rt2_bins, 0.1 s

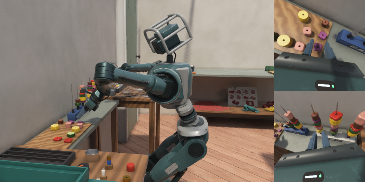R 528 -281 950, 79 35 -50, 41 -91 -1, 16. L 522 171 842, 68 13 -72, 20 -98 1, 37. Base. Camera -26 1418 1264, 17 -96 -21, -99 -17 0

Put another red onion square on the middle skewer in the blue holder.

0 128 128 128 128 128 128 217 128 128 124 129 129 128 169 128 128 128
